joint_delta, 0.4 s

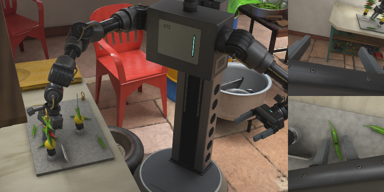R joints 94 10 -122 47 -59 12 -36, 736 -234 34, 25 -5 -97, -19 -98 0, 32. L joints -32 50 60 128 -59 14 -113, 397 459 195, 80 -52 -30, -55 -83 -4, 110. Torso joints 675. Camera 1588 829 1040, -70 -49 -52, -58 81 2

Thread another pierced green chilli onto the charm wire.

R493495496487504504496488 L500500500501500500501500
